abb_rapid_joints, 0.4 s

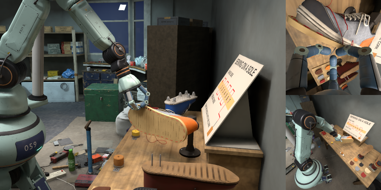R joints -28 18 119 -49 18 93, 469 199 201, 45 2 -89, 84 -37 41, 13, tips 0 -15 133, 11 8 132, -13 7 133. Torso joints 278. Base. Camera 875 -725 505, -38 89 -23, 92 39 0
MoveAbsJ [-27.7,17.6,118.5,-49.4,18.4,92.7], vmax, fine, tool0;
g_MoveTo 12.7;
Set_thumb [0.0,-14.8,132.9];
Set_index [11.2,8.1,131.9];
Set_middle [-12.6,7.0,132.6];
Set_torso [278.4];
Set_base [0.0,0.0,0.0];

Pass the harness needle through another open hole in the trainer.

MoveAbsJ [-28.0,17.8,118.4,-49.4,18.7,92.9], vmax, fine, tool0;
g_MoveTo 4.0;
Set_thumb [0.0,-9.8,132.9];
Set_index [8.1,5.0,132.8];
Set_middle [-8.6,5.0,132.6];
